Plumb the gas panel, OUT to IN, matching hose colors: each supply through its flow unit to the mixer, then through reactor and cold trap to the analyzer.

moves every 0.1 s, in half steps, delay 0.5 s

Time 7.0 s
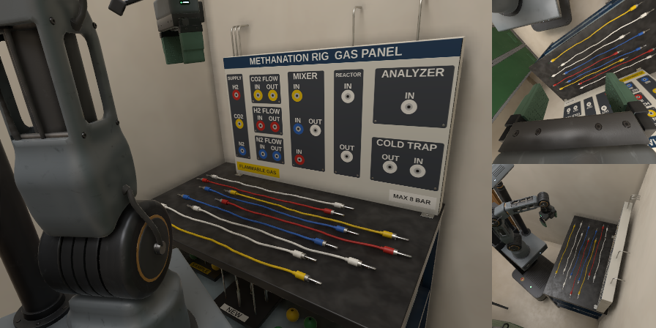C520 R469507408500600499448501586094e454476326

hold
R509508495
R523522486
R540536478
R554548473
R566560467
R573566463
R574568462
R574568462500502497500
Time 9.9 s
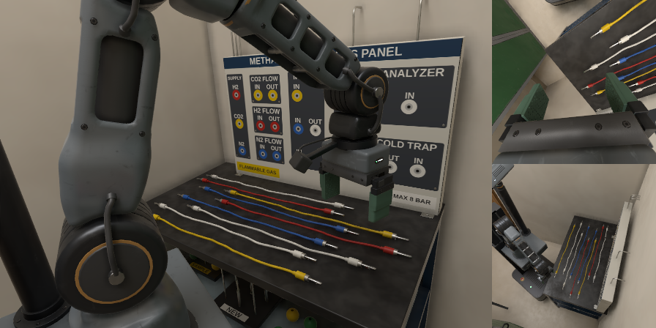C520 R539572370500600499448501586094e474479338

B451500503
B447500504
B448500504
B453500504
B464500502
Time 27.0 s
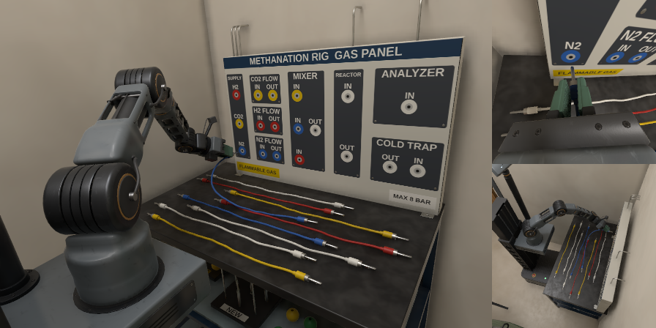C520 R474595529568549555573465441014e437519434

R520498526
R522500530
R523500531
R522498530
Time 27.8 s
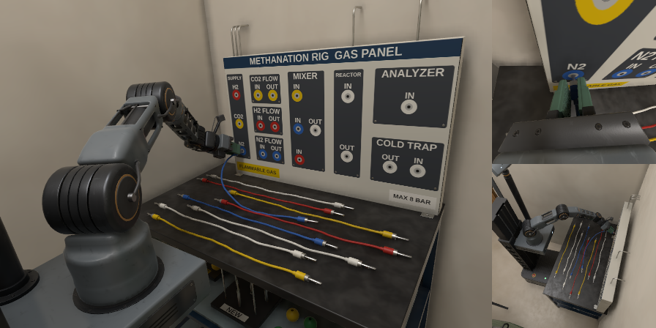C520 R481596538568550554573465441015e440529438

R497498500
R496498499
hold
hold
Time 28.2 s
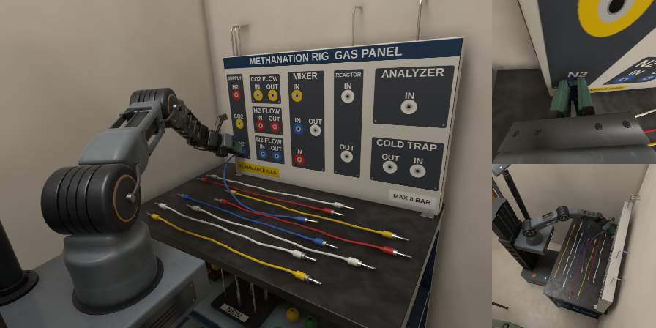C520 R483596540568550553573465441014e441532439

R498498499503502500510
R498498499503502500508
hold
R498498499500500500500
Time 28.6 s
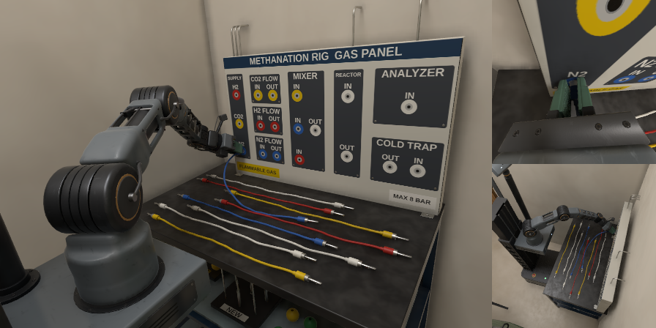C520 R483596540568550555573465441014e441531438

hold
hold
hold
hold
R498498499
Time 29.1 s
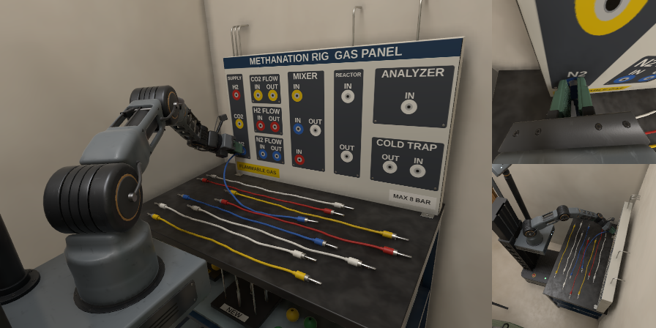C520 R483596540568549555573466441014e441531438

R488488489
R476474476500504500500
R475460459503512500500
R479454445506520500500
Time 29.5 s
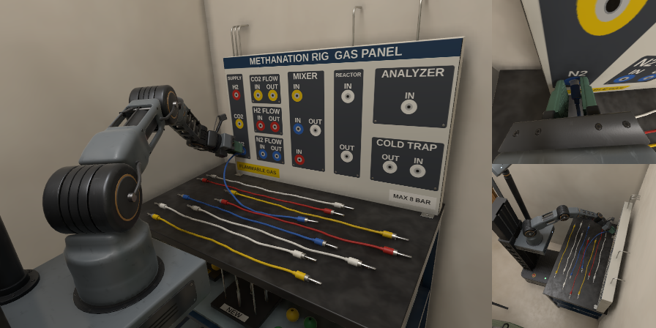C520 R482596540568549555573466441022e441530438

R494456437509528502500
R507464434509534502500
R517474432510538501500
R522484432510538501500
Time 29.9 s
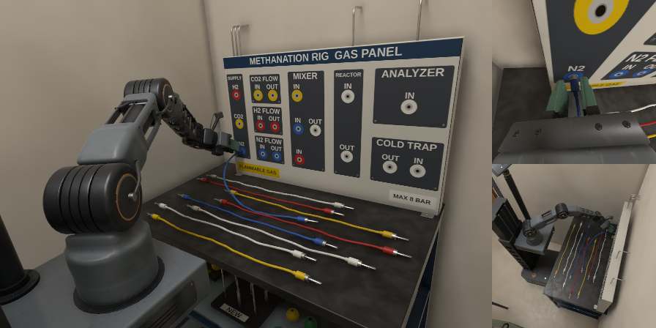C520 R479592536569549553571466439022e439526437

R529496427509538502500
R535510424509538502500
R540522421509538502500
R544530419507536504500
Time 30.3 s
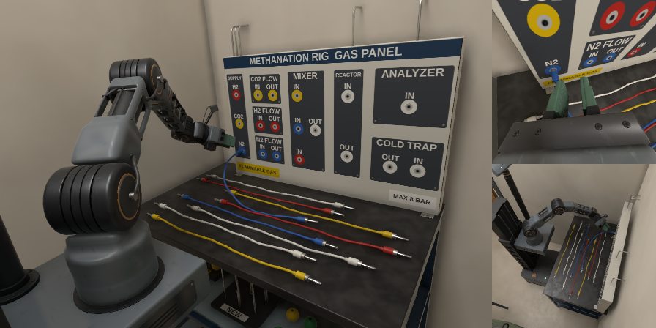C520 R478583522579546541557471423022e436514431

R545534418509536505500
R545538418510536504500
R547540416509538502500
R548542415509538502500
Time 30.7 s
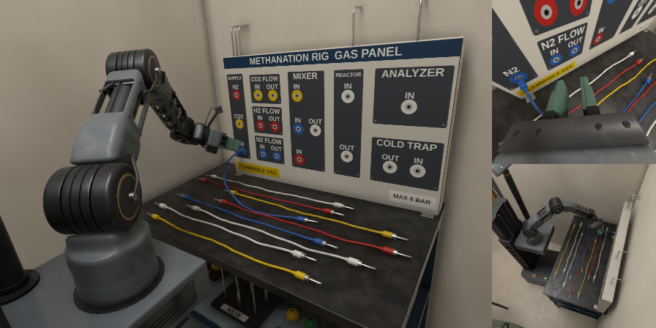C520 R485583506587545521533478408022e437510428

R549544413509536502500
R549546413509536502500
R548546415509536502500
R545546418510536501500
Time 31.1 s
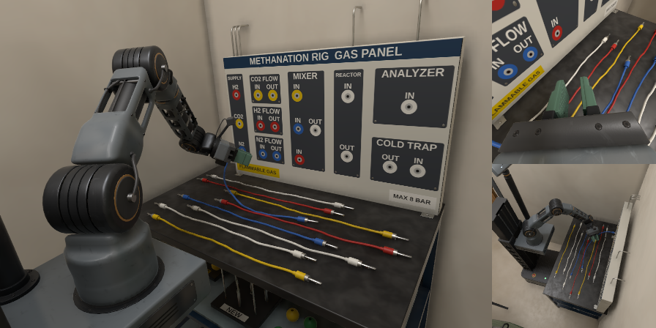C520 R495591488588547500508486401022e441509427

R540544424508532499500
R534538434506528500500
R525530450506522500500
R519520466504516501500
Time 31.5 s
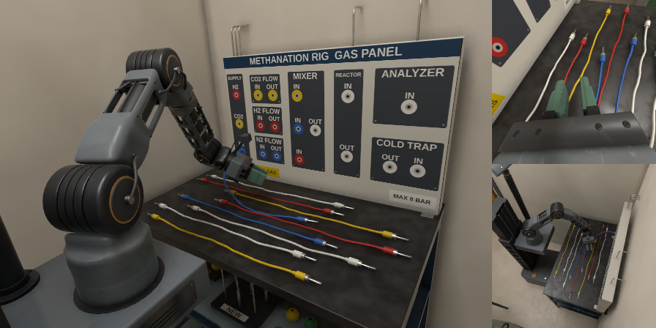C520 R506601469585549479480493402022e449510427

R510510482502508501500
R501504496500502500500
hold
hold
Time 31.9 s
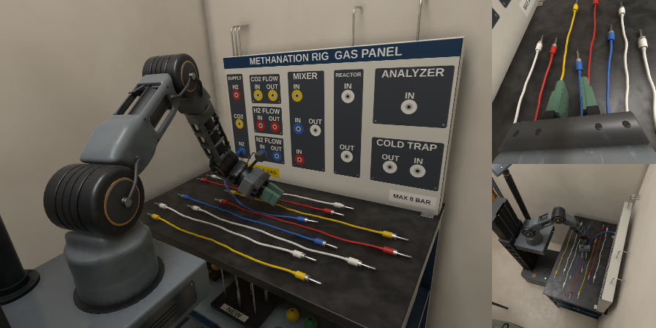C520 R514610453578551463458499409022e457514427

R533504489502498501500
R564510479502496501500
R562522475502496501500
R543530482502496501500
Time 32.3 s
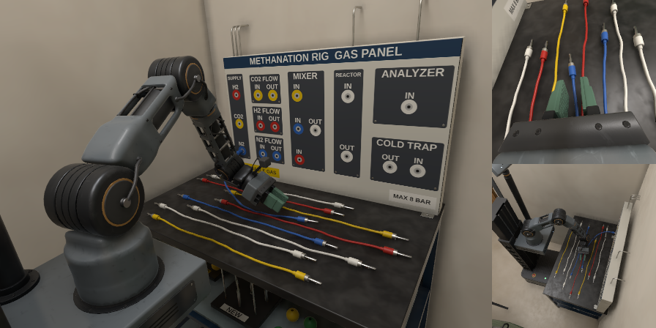C520 R516612449576551460453500412022e460515426

R522522490
R512508495
R507502504
R506502508
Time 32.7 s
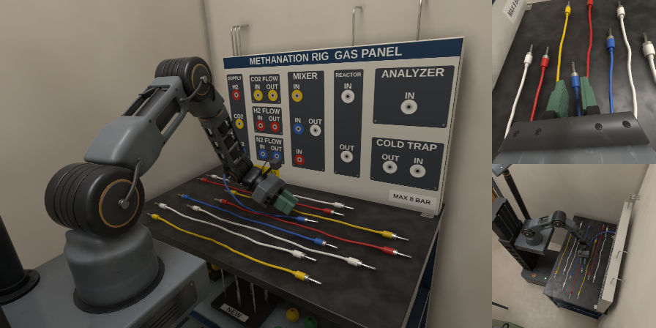C520 R524614446576552461454500411022e464516425

R503502505
R500504503
R500510500
R498516499
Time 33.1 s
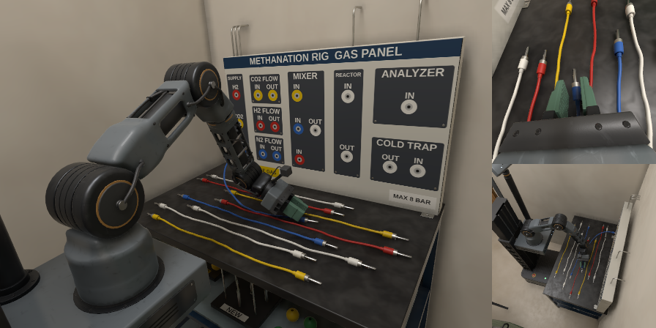C520 R529618444576553462456500410022e469519424

R498512499
hold
hold
R500504500500500500478
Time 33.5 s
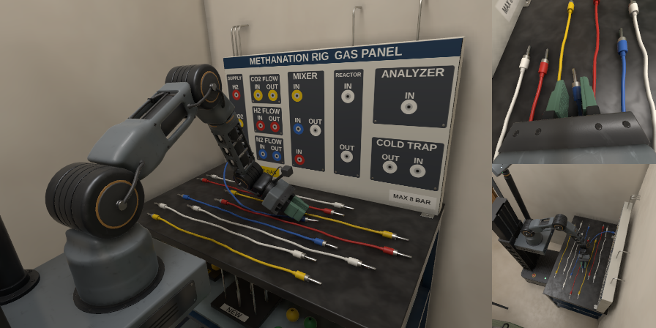C520 R530619445576553462456500410022e469520425

hold
hold
hold
hold
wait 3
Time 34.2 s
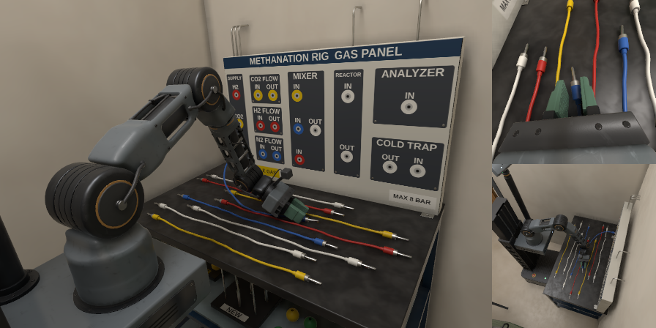C520 R530620445576552462456500410022e469522425

hold
hold
R500484503502498501500
R496462507502494501500
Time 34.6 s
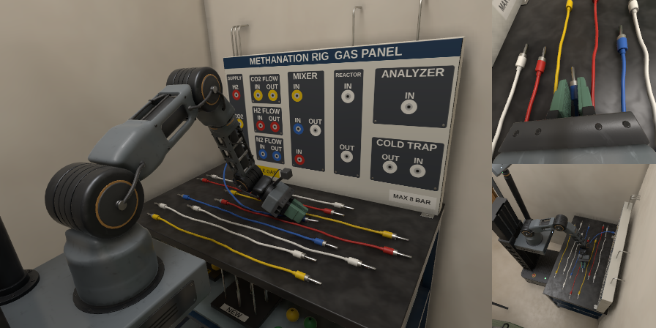C520 R529620445576552462455500411014e469522425

R487448515500484500500
R479446524498474499500
R471450533501468498500
R466456536501466498500
R462460541501464498500
R459466544500464500500
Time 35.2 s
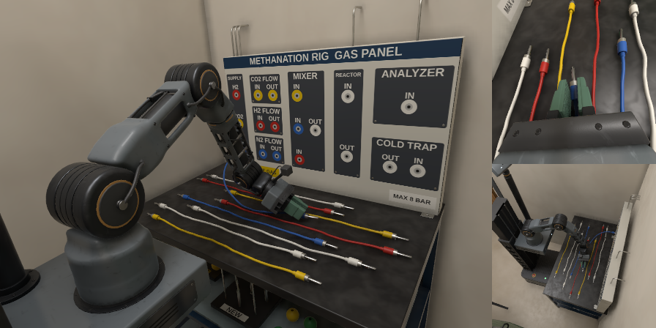C520 R529616446577553464457500410014e468518424

R455472548500464500500
R453480554500464500500
R450486560500464500500
R448490563500464500500
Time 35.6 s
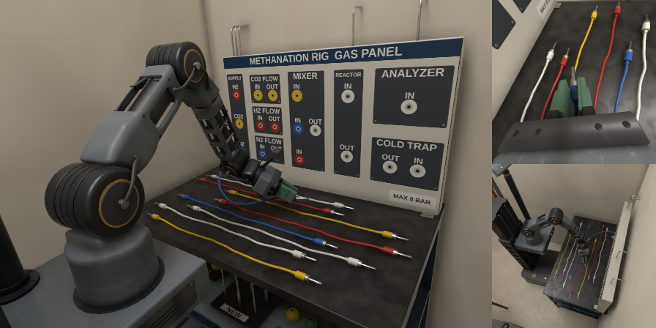C520 R523605452583552483479501402014e461507420

R449494564500464500500
R452494567500464500500
R459494568502464501500
R465494570503464500500
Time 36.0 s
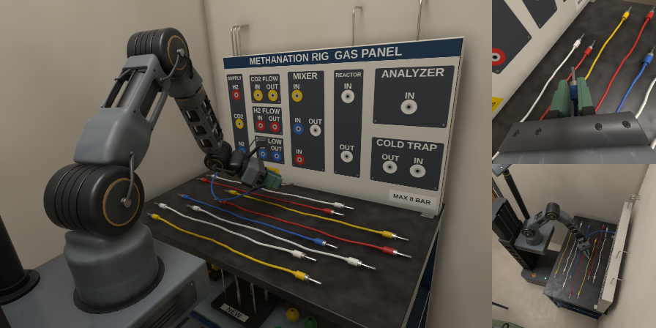C520 R513599463585552506507501400014e454501418

R471496573503464500500
R477496572502462501500
R482496572500462500500
R488496572500464500500
